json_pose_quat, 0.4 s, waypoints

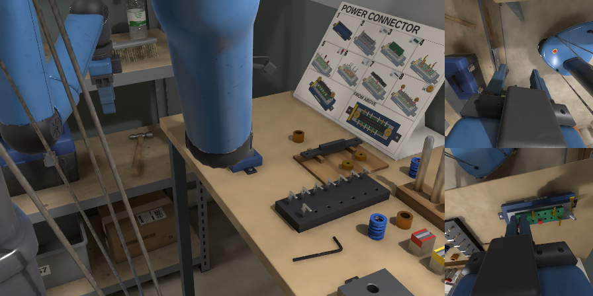R 442 89 88, 0 0 -100, 37 93 0, 8. L 324 383 105, 9 6 -99, -56 -82 -10, 54. Base. Camera -201 -511 545, 62 60 -50, 69 -72 -2
{"right": {"position": [0.442, 0.089, 0.088], "rotation": [0.002, -0.189, -0.982, 0.000], "gripper": 0.008}, "left": {"position": [0.324, 0.383, 0.105], "rotation": [0.043, -0.954, 0.296, -0.034], "gripper": 0.054}, "base": [0.000, 0.000, 0.000]}

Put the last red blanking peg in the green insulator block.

{"right": {"position": [0.442, 0.090, 0.083], "rotation": [0.001, -0.187, -0.982, -0.002], "gripper": 0.007}}
